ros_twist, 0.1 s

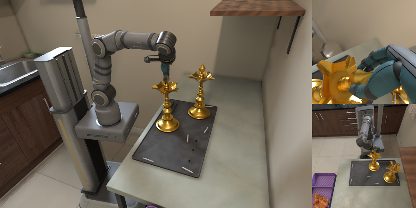R 392 -2 277, 1 0 -100, -11 99 0, 27, tips 13 19 104, 20 59 105, 5 60 105. Base. Camera 543 -799 660, -21 81 -54, 98 21 -6

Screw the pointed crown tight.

twist: {linear: {x: 0.002, y: -0.005, z: 0.003}, angular: {x: 0.00, y: 0.00, z: -1.86}}
gripper: {position: 0.009}
thumb: {thumb_x: 0.000, thumb_y: 0.000, thumb_z: 0.000}
index: {index_x: 0.000, index_y: 0.000, index_z: 0.000}
middle: {middle_x: -0.001, middle_y: -0.010, middle_z: -0.001}
cmd_vel: {linear: {x: 0.000, y: 0.000}, angular: {z: 0.00}}
